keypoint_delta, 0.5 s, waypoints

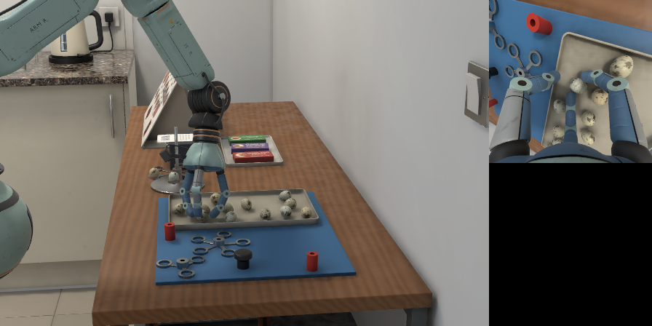R -101 597 1551, -7 92 -39, 17 39 90, 38, tips 0 -27 147, 23 14 147, -23 14 147. Base. Camera 637, 0 30 95, 100 1 0

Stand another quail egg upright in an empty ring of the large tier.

R500501500503506515498494486t500508500i492495500m508495500 B500500500
